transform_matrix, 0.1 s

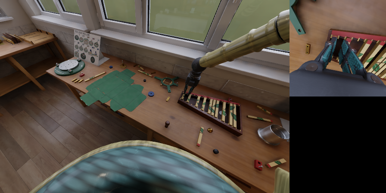R 743 -157 813, -1 0 -100, -24 -97 0, 19. Base. Head 15 49. Camera 125 20 1393, 63 17 -76, 26 -97 0
matrix: 0.970 -0.242 -0.008 0.743 -0.242 -0.970 -0.003 -0.157 -0.008 0.005 -1.000 0.813; gripper: 0.019
base: 0.000 0.000 0.000
head: 0.261 0.859

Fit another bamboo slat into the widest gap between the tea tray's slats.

matrix: 0.970 -0.242 -0.009 0.743 -0.242 -0.970 -0.003 -0.158 -0.008 0.005 -1.000 0.829
